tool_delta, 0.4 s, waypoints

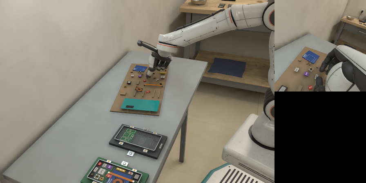R 23 673 1126, -36 93 7, 22 1 97, 6, tips 24 47 155, 25 87 157, 9 61 106, -14 57 94, -30 55 84. Base. Camera 706, -3 57 82, 100 5 0

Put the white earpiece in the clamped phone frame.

R499500505499500500501t500500500i500500500m500500500r500500500l500500500 B500500500
